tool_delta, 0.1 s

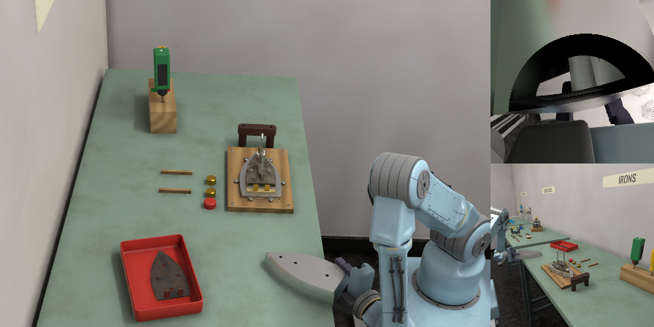R 278 1165 1293, -52 0 85, 0 -100 0, 34. Base. Camera 1165, 3 56 83, 100 -6 0

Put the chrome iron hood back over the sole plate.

R499505502500500500466 B500500500
